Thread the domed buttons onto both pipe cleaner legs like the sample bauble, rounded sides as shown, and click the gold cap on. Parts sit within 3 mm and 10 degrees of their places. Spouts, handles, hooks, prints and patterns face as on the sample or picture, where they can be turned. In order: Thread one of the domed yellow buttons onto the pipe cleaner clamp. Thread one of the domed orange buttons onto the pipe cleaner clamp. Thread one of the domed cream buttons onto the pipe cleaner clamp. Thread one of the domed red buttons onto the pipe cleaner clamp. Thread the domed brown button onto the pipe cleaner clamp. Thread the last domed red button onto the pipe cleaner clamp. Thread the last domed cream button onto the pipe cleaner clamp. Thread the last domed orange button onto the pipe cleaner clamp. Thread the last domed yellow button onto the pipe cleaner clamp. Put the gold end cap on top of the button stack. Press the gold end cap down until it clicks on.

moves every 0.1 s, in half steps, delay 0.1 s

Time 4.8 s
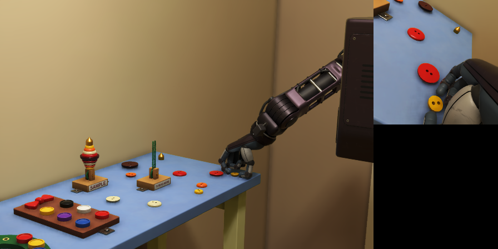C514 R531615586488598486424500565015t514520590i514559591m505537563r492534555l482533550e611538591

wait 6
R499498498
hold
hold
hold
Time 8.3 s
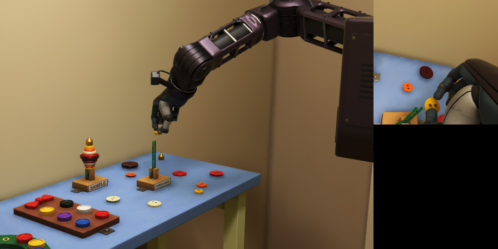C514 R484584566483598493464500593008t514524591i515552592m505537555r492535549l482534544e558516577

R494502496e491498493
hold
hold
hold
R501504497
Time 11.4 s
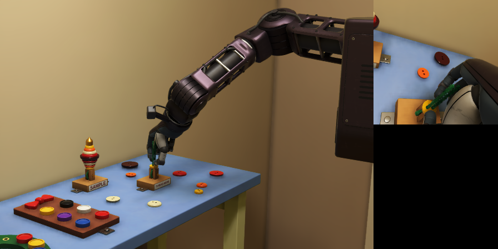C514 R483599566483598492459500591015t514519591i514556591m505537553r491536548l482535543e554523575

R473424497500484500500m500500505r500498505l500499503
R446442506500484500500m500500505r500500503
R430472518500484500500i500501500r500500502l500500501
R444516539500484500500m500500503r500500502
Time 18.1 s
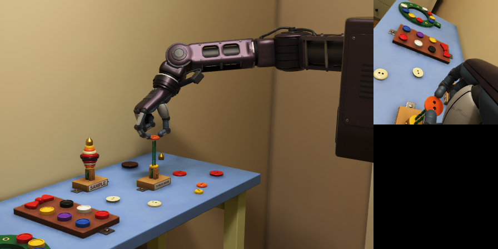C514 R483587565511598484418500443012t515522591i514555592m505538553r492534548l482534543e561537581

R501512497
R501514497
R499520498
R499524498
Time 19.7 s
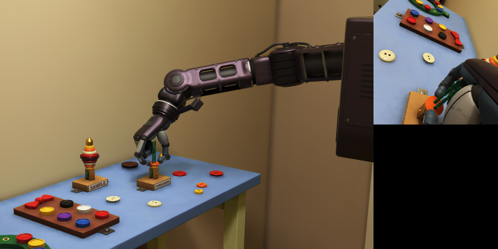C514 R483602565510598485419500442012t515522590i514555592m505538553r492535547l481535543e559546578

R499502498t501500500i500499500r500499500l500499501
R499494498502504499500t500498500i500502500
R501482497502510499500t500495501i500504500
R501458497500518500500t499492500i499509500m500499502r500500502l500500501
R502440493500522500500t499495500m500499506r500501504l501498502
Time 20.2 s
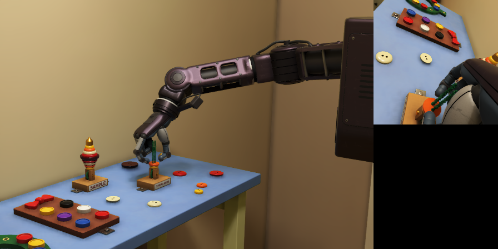C514 R483600565510598485416500446017t515519591i514558592m505538553r492534547l481534543e560544579

R502444465500524500500m500498506r500500504l501499505
R498466434500524500500t499500500m500500505e510452509
R486504418500524500500m500500504r500500502l500500503
R471538413500524500500r500500502
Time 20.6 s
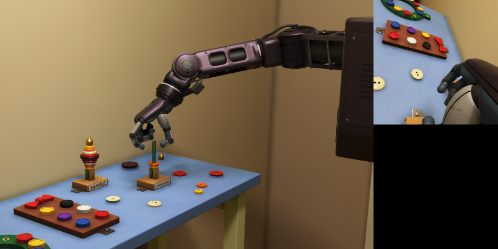C514 R482591556507598483408500461023t514515591i514564592m505536560r492534552l482533548e564535582

R452558424500524500500l500500501
R437564441500526500500r500500502
R437560458500526500500l501500501
R444550472501524502500r500500502e446522450
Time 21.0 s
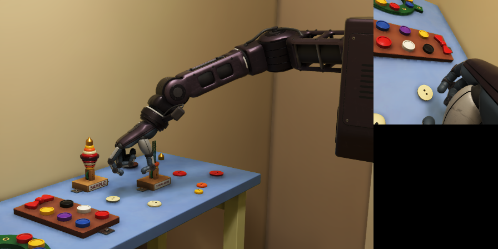C514 R471603542505598482402501478023t514515591i513564592m505536562r492534554l482533549e553536575

R462536485501520502500e462510461
R477524490501516502500
R490512495
R497504497
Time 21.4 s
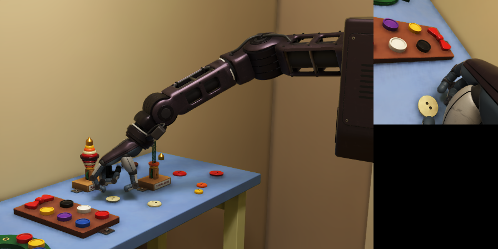C514 R464610538502598482400500491023t514515591i513564592m505536562r492534555l482533550e544539567

hold
hold
R499504496
R496508495
R496512495
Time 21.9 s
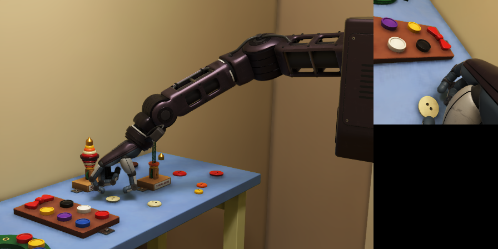C514 R463611538502598482400500492023t514515591i513564592m505536562r492534555l482533550e543540566

R499512496
R501510497
R502506499
R502504499
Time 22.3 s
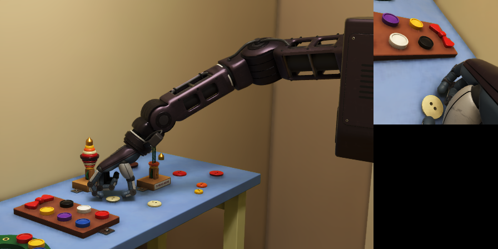C514 R463613538502598482400500492023t514515591i513564592m505536562r492534555l482533550e543542565

R499502498
hold
R501500497
hold
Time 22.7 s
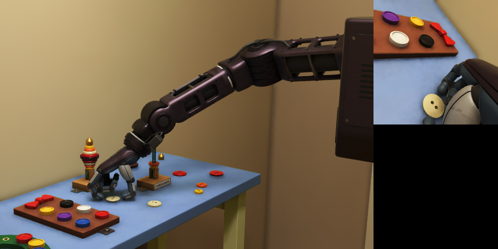C514 R463614538502598482400500492023t514515591i513564592m505536562r492534555l482533550e543542565

hold
Rt500505500i500495500
hold
Ri501495500
Ri501495500
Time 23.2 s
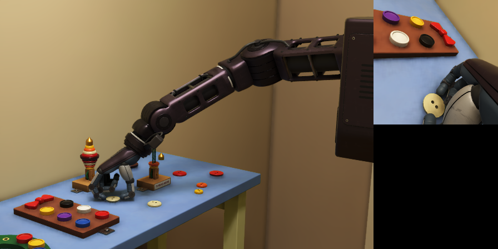C514 R463614538502598482400500492017t514519591i514560592m505536562r492534555l482533550e543542565

Rt501502500i501495500
Rt500498499i500499499
Rt500502498i500497498m500500499r500500499l500500499
Rm500500497r500500497l500500498
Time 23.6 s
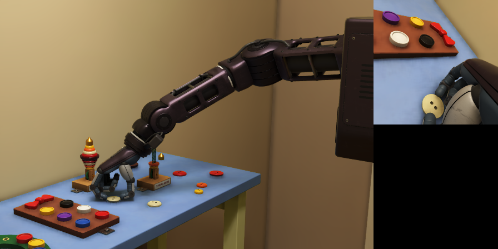C514 R463614538502598482400500492016t514519590i514557591m505536562r492534555l482533550e543542565

R499498498500502500500t500505499i500496499
R501492497500504500500i501495499m500500497r500500498l500500498
R502480499500506500500t500505499i501494499m500500497r500500498l500500498
R507464508500510500500t500503499i501495499r500500498
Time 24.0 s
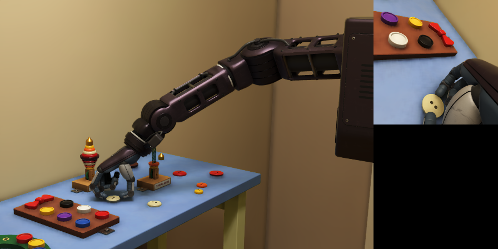C514 R463613538501598482400500494015t514520591i514557592m505536558r492534552l482533547e543542565

R515450518500514500500t500502499i500497499m500500498r500500498l500500498
R524436529500514500500r500501499l500501499
R533428541500514500500e537432535
R538428548500514500500i501496498m500500501e544438537
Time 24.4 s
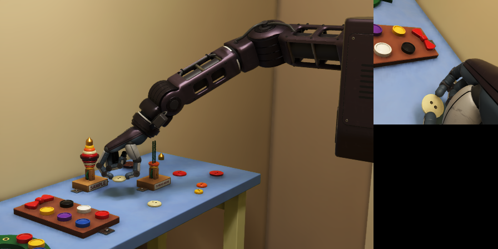C514 R467600545499598482400500505014t514520591i514557592m505536556r492534550l482534546e549528571

R539432551500516500500t500502499i501495498m500501500e550446536
R543438556500516500500t500503499r499501499l500500499
R546448559499514498500i501494498m500501499
R542464554501514497500t500504498i501494497m500500498r500501498l500501498
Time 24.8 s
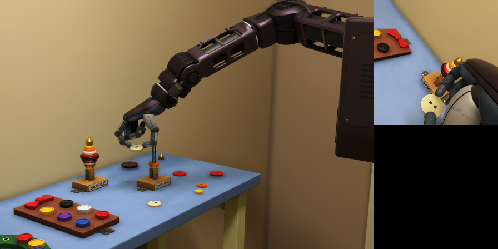C514 R475588555497598482401499515015t514520591i514557592m505537556r492535550l482534545e558520577

R536478548502514499500i501495498
R526496533500512500500t500502499i501496499
R516508520500510500500t500501499m500500501r500499501l501499501
R507508508m500500502
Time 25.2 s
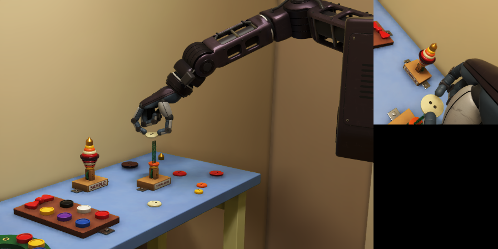C514 R482585564495598482403500524015t514520591i515557592m505537554r492536548l482535544e567517582

Rr500499502l500499502
hold
hold
hold
R502502499500510500500
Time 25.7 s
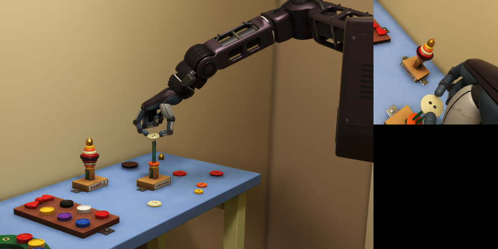C514 R482586565495598482403500525015t514520591i515557592m505537556r492535550l482534546e568518583

R501504502500520500500
R500504500500524500500e494496496
R499504498500522500500
R501506497500514500500
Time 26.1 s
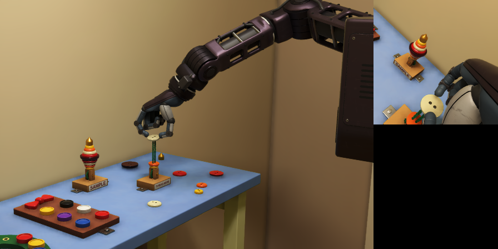C514 R482587566493598483408500538015t514520591i515557592m505537556r492535550l482534546e567518583

R502510499
R502512499
R499516498
R499522498t500502499i500496498m500500501
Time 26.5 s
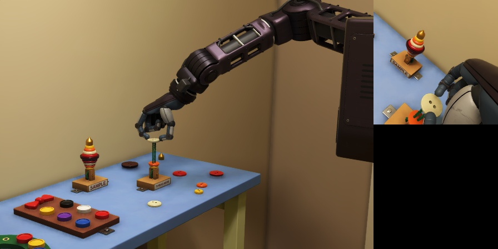C514 R483589566492598483409500542015t514520591i515557592m505537556r492535550l482534546e567518582

R499528498t500503499m501500500r500501499
R499536498i500495498m500500499l500501499
R499542498t500504499m500500498r500501498l500501498
R499546498i501494498m500500498
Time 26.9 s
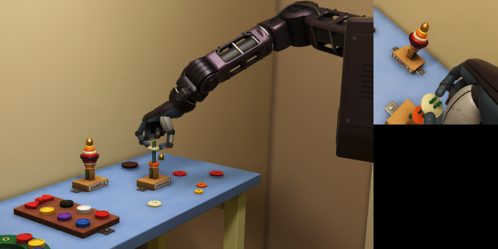C514 R483594566492598483409500542015t514520591i514557591m505537556r492535550l482534545e566522583

R499540498m500500498r500501498e490520497
R499530498l500500499
R499522498
hold
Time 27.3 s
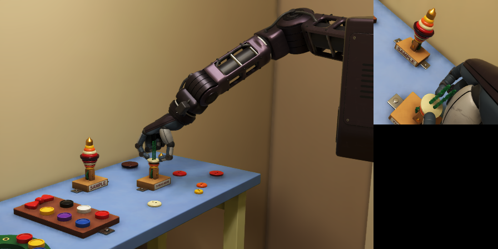C514 R483601566492598483409500542015t514519591i515556591m505537553r492536547l481535543e564526582

hold
Rt500504499i501496499
R499506498t500501500i500499500
R499498498502502499500t500499500i500501500
R499488498502506499500t499496500i499503500
R499464498500510500500t499494500i499505500
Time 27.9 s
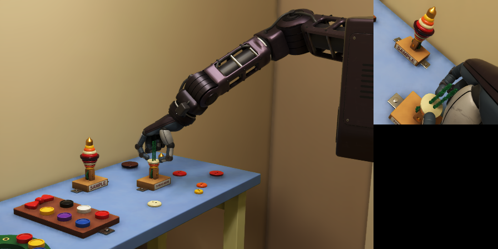C514 R482600566492598484410500544017t514518591i514558591m505537553r492536547l481535543e564526582

R504446500500512500500t499494500i499508500m500499504r500498503l500500501
R528448511500512500500m500500505r500500503l501499504
R552464525500514500500m500500505r500499505l500499503
R570494537500514500500t500500499m500500505e564494527
